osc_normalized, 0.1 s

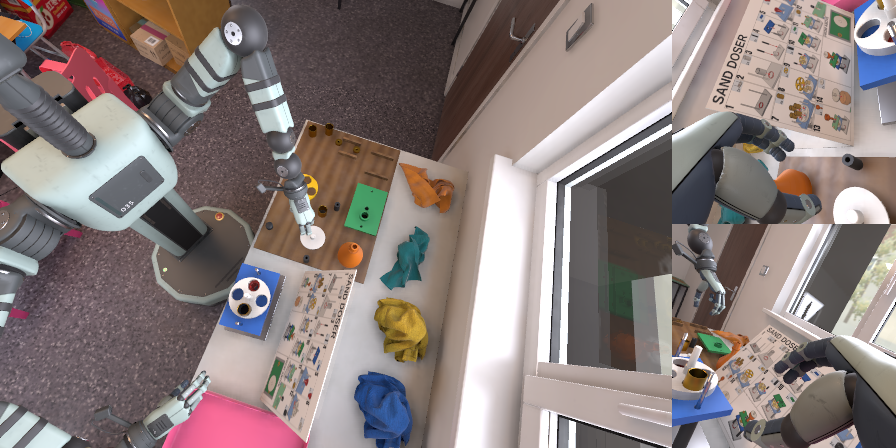R 533 -238 1006, -15 64 -75, 48 71 51, 50, tips 13 8 105, 20 71 105, 5 71 105, -8 34 55. L 464 233 969, 0 0 -100, -90 43 0, 44, tips 12 -11 105, 20 -68 106, 5 -68 105, -8 -34 55. Base. Camera 677 -5 1829, -14 33 -93, 79 60 10

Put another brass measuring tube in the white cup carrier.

[0.000, 0.000, 0.000, 0.000, 0.000, 0.000, -0.23, 0.000, 0.000, 0.000, 0.000, 0.000, 0.000, 0.000, 0.000, 0.000, 0.000, 0.000, 0.000, -0.013, 0.139, -0.042, 0.003, 0.005, 0.012, -0.11, 0.000, 0.000, 0.000, 0.000, 0.000, 0.000, 0.000, 0.000, 0.000, 0.000, 0.000, 0.000, 0.000, 0.000, 0.000]
